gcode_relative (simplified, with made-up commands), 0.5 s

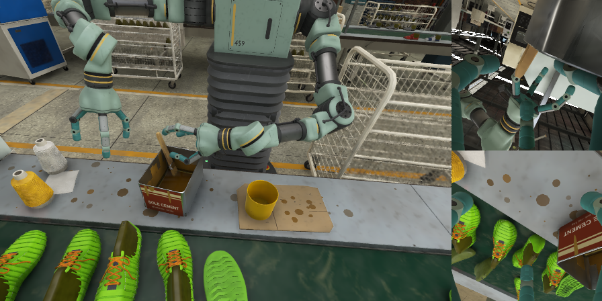R 501 -385 169, 25 -11 -96, -8 99 -13, 123, tips 0 -69 147, 60 34 147, -60 35 147. L 445 -206 150, -14 -96 -26, 64 11 -76, 67, tips 0 41 147, 36 -21 147, -36 -21 147. Camera 924 -25 541, -76 -4 -65, -10 99 6

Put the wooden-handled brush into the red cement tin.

T1 G91 G1 X0.0 Y0.0 Z0.0 A0.0 B0.0 C0.0 S122.6
T2 G91 G1 X7.9 Y58.0 Z54.7 A0.0 B0.0 C0.0 S66.9
